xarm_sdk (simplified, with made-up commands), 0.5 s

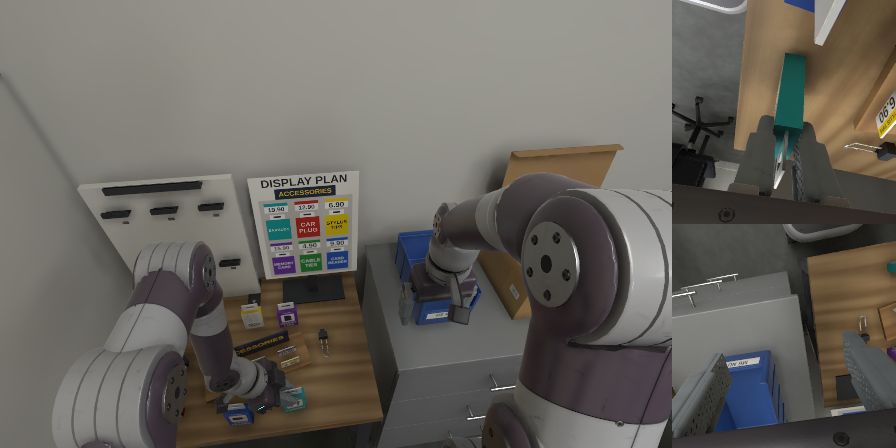R 339 -237 1105, 0 0 -100, 0 100 0, 94. L 336 54 821, 3 -50 -87, 100 8 -1, 19. Base. Camera 24 -12 1650, 73 -10 -68, -14 -99 0
right.set_servo_cartesian([338.9, -237.0, 1104.7, 180.0, -0.1, -180.0])
right.set_gripper_position(850)
left.set_servo_cartesian([335.6, 54.5, 820.9, -179.5, 30.0, 94.8])
left.set_gripper_position(174)
base.move(0.0, 0.0, 0.0)

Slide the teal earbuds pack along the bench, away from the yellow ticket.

right.set_servo_cartesian([339.2, -236.7, 1104.7, 180.0, -0.1, -180.0])
left.set_servo_cartesian([347.4, -18.7, 835.1, -179.4, 30.0, 94.8])
left.set_gripper_position(153)
base.move(-0.1, -0.1, 0.0)
